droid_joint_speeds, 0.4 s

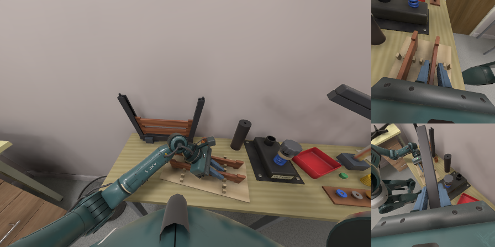R joints -54 62 98 104 -47 106 -48, 238 -468 334, 43 66 -62, 84 -55 0, 25. L joints 33 6 -52 96 -110 75 -48, 340 -149 44, -24 -75 -61, -95 31 0, 21. Torso joints 302. Base. Head -3 41. Camera 114 -5 495, 76 -4 -65, -6 -100 0

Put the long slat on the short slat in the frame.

[0.00, 0.00, 0.00, 0.00, 0.00, 0.00, 0.00, 0.99, 0.00, 0.00, 0.00, 0.01, -0.01, -0.01, 0.01, 1.00, 0.000, 0.000, 0.000, 0.000, 0.00, 0.00]
